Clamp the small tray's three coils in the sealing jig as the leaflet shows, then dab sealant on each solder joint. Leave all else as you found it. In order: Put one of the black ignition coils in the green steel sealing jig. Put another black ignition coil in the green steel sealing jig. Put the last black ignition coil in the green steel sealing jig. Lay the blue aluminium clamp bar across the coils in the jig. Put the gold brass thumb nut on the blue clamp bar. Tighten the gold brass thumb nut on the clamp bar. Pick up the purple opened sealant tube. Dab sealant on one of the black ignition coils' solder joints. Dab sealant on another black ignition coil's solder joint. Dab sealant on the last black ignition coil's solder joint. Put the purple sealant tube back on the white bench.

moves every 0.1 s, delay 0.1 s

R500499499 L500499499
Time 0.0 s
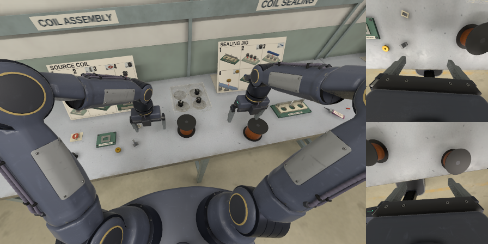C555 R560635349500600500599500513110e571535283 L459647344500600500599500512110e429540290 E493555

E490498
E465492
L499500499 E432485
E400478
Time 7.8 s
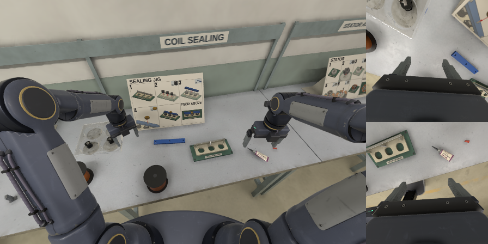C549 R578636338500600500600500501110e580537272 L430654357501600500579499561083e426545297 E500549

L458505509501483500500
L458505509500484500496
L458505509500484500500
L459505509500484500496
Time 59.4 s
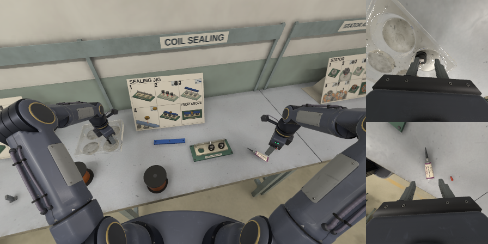C549 R602659348500600500560500580060e593550288 L400675370500600499576499435040e406568309 E500549

L501500497
L501500497
L501500497
L500500496
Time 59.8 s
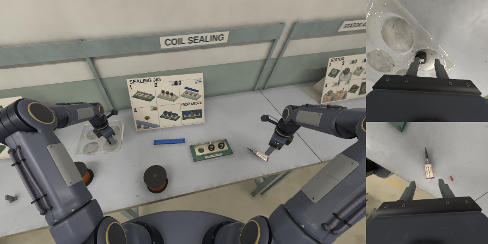C549 R602659348500600500560500580060e593550288 L401675369500600499576499435040e406567309 E500549

hold
L500500497
L500500497
L500500497
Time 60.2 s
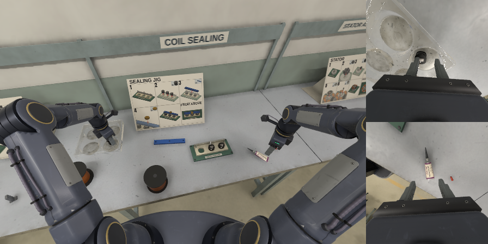C549 R602659348500600500560500580060e593550288 L401675369500600499576499435040e406567308 E500549

L500500497
L501500497
L501500497
L501500497
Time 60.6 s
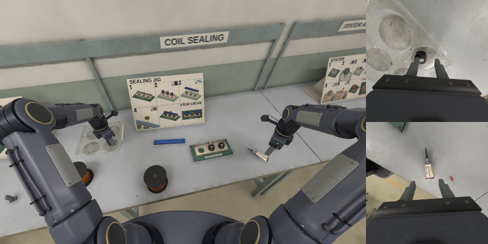C549 R602659348500600500560500580060e593550288 L401675368500600499576499435040e406566308 E500549

hold
L500500498
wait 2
L500498499
L499497499
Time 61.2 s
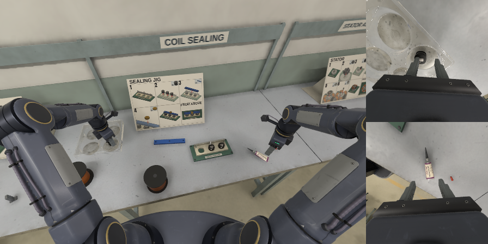C549 R602659348500600500560500580060e593550288 L401675367500600499576499435040e406566307 E500549

L499496500
L499497501
L498498502
L497500503
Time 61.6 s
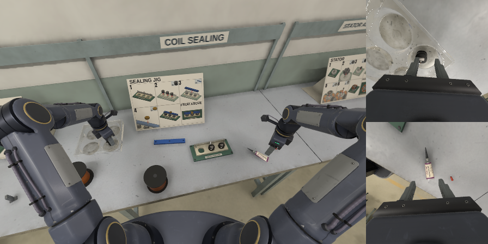C549 R602659348500600500560500580060e593550288 L401674368500600499576499435040e406565307 E500549

L496500504
L495500504
L496500503
L497500502
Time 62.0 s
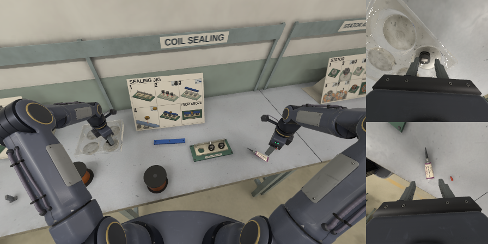C549 R602659348500600500560500580060e593550288 L399675369501600499576499435040e405567308 E500549

L499502501
L500504500
L500505499
L499505499
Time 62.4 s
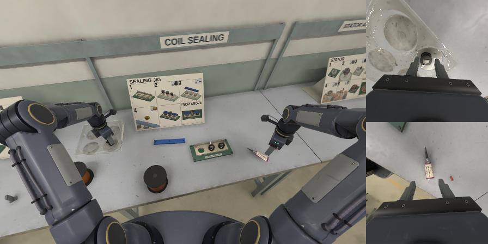C549 R602659348500600500560500580060e593550288 L398676370501600499576499435040e405568309 E500549

L500505499
L500504499
hold
L500501499
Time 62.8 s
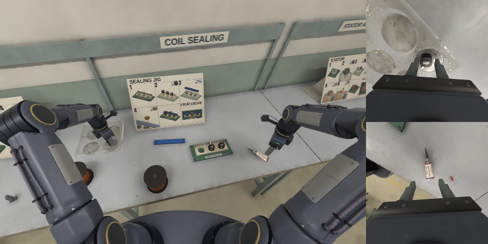C549 R602659348500600500560500580060e593550288 L398678370500600499576499435040e405569309 E500549

hold
hold
hold
L500499499500500500497
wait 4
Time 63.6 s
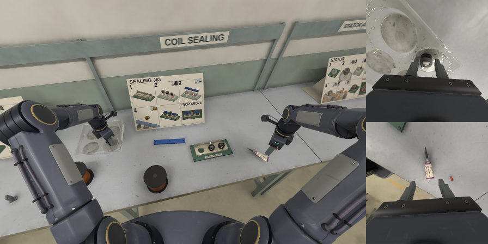C549 R602659348500600500560500580060e593550288 L398678370500600499576499435040e405570310 E500549

L500499499501500500497
hold
L500499499500500500497
hold
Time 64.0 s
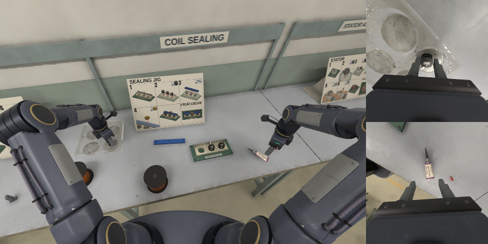C549 R602659348500600500560500580060e593550288 L398678370500600500576500435034e405569309 E500549

L500500499500500500497
hold
L500499499500500500497
hold
L500500499500500500497
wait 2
L500488499
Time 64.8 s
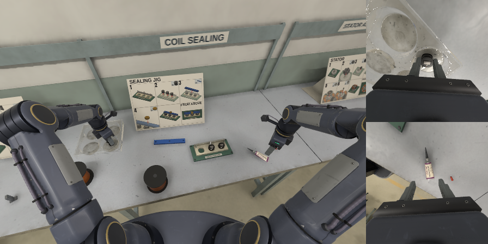C549 R602659348500600500560500580060e593550288 L398678370500600500576499435031e405569309 E500549

L502477499
L509467499500498500500
L518466497500495500500
L528472495500492500500
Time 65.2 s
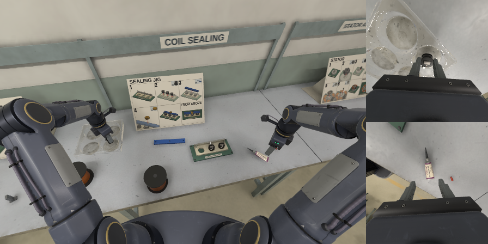C549 R602659348500600500560500580060e593550288 L399672370500600499576499435031e406565307 E500549

L537482493500491500500
L542489492500491500500
L543493492500491500500
L543495493500491499500
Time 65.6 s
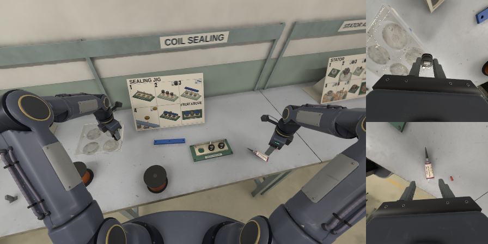C549 R602659348500600500560500580060e593550288 L414662368500600500584500446031e413556304 E500549

L544496493500491499500
L545497493500490500500
L545497493500491500500
L548497493500491499500
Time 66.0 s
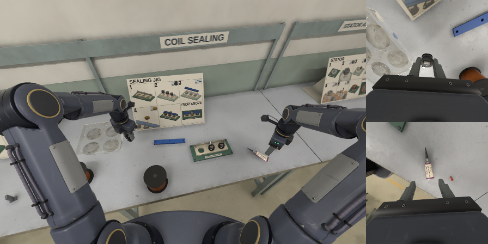C549 R602659348500600500560500580060e593550288 L430660365501600500590499456031e422552304 E500549

L548497493500491499500
L549498493500491500500
L547499493500491500500
L547500492500490500500
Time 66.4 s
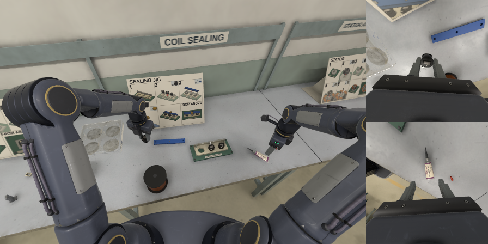C549 R602659348500600500560500580060e593550288 L453659363501600500596499471031e432550306 E500549

L547500492500490500500
L547499492500490499500
L549498492500491499500
L547498492500491500500
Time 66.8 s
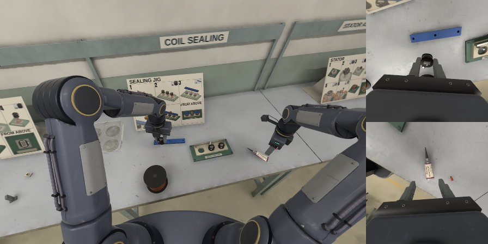C549 R602659348500600500560500580060e593550288 L474660360501600500599499485031e444549307 E500549

L548499492500490500500
L548501493500490499500
L547502493500490499500
L544502495500491500500
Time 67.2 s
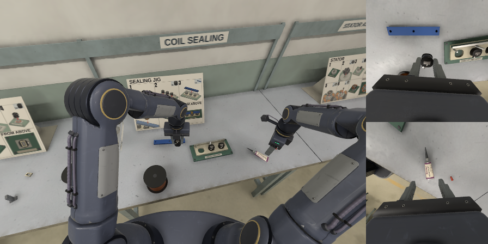C549 R602659348500600500560500580060e593550288 L494660357501600500600499500031e458551308 E500549

L543503497500491500500
L541505499500490499500
L536507501501491499500
L528515502501493500500
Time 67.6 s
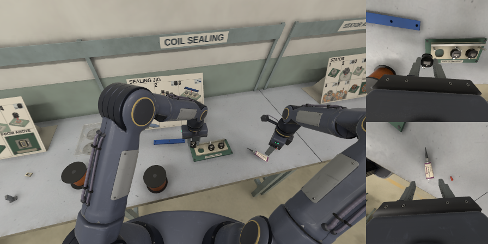C549 R602659348500600500560500580060e592550288 L513661356501600500599499514031e471555309 E500549

L519523502500495500500
L510524502
L502518501
L499510500
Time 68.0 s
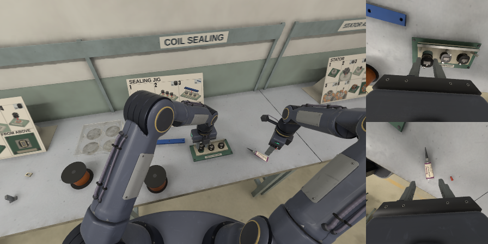C549 R602659348499600500560500580060e592550288 L522670357500600500598500521031e480563312 E500549

hold
hold
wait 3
L498499499
hold
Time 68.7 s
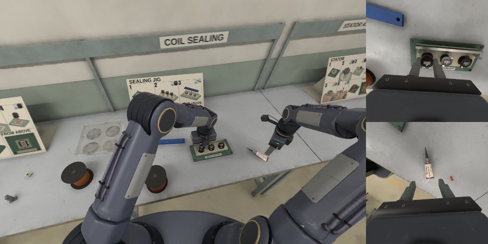C549 R602659348499600500560500580060e592550288 L522673357501600500598499521031e480564313 E500549

L498499499
hold
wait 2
L500499498
L501500498
